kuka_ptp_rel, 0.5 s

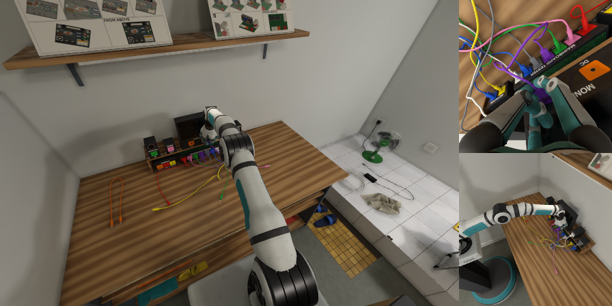R joints 7 67 42 5 55 -10, 865 -80 153, 29 4 -96, 96 1 29, 33, tips 0 28 99, 10 -5 148, 19 16 146, -15 16 147, -9 -5 147. Torso joints 714. Base. Camera 19 152 866, 67 -30 -68, -41 -91 0

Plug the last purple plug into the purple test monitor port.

PTP_REL {A1 0.11, A2 -1.55, A3 2.86, A4 0.13, A5 -1.32, A6 -0.28}
GRIP(19.5)
